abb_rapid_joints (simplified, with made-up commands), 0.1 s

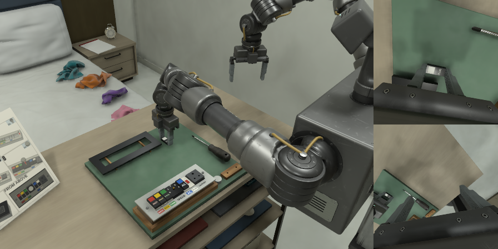R joints 137 19 -130 105 -58 37 -151, 511 -189 251, 0 0 -100, -62 -78 0, 110. L joints 96 -5 -127 45 -66 30 50, 661 100 30, 0 0 -100, -100 7 0, 43. Torso joints 686. Base. Camera -124 779 848, 57 -58 -59, -71 -70 0
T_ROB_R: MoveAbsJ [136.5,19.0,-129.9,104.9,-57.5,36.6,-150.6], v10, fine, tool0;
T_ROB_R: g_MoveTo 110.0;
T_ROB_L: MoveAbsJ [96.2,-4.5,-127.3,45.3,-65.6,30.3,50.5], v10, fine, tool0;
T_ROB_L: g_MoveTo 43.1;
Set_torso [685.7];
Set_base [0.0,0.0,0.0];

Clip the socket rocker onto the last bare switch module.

T_ROB_L: MoveAbsJ [96.7,-3.9,-126.6,46.7,-65.9,29.6,50.8], v60, fine, tool0;
T_ROB_L: g_MoveTo 33.2;
Set_base [-0.1,0.0,0.0];
